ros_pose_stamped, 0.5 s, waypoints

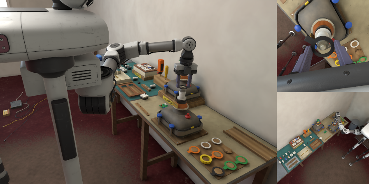R 753 132 1053, -1 -1 -100, 93 -36 0, 49. Base. Camera 92 -627 1470, 41 80 -43, 89 -45 2
pose: {position: {x: 0.7527, y: 0.1323, z: 1.0529}, orientation: {x: 0.824, y: 0.567, z: -0.005, w: 0.001}}
gripper: {position: 0.0492}
base: {forward: 0.0000, left: 0.0000, turn_left: 0.000}

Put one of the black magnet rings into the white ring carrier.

pose: {position: {x: 0.7526, y: 0.1323, z: 1.0424}, orientation: {x: 0.823, y: 0.567, z: -0.004, w: 0.001}}
gripper: {position: 0.0385}
base: {forward: 0.0000, left: 0.0001, turn_left: 0.000}
